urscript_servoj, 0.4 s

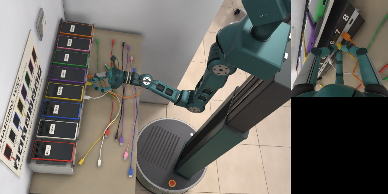R joints -9 -8 113 -117 15 -61, 541 130 72, 78 33 -54, -50 -21 -84, 13, tips 0 -15 153, 12 7 152, -13 7 152. Torso joints 663. Base. Camera 205 733 1228, 7 -49 -87, -89 -41 17
servoj([-0.1587, -0.1395, 1.9639, -2.0352, 0.2658, -1.0611])
rq_move(233)
set_thumb([0.000, -0.015, 0.153])
set_index([0.012, 0.007, 0.152])
set_middle([-0.013, 0.007, 0.152])
set_torso([0.663])
set_base([0.000, 0.000, 0.0000])

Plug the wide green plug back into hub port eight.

servoj([-0.1538, -0.1533, 2.0332, -2.1890, 0.2975, -0.8994])
rq_move(231)
set_index([0.013, 0.008, 0.152])
set_middle([-0.013, 0.008, 0.153])
set_base([0.000, 0.000, -0.0004])
